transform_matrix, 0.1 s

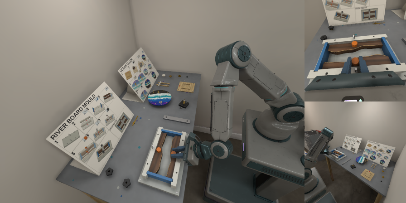R 483 333 62, 80 10 -59, 12 -99 0, 23. Base. Camera 384 656 704, 38 -65 -66, -90 -43 -9
matrix: 0.584 0.118 0.803 0.483 0.065 -0.993 0.098 0.333 0.809 -0.005 -0.587 0.062; gripper: 0.023
base: 0.000 0.000 0.000

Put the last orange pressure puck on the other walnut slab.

matrix: 0.583 0.118 0.804 0.483 0.065 -0.993 0.098 0.332 0.810 -0.005 -0.587 0.058; gripper: 0.000
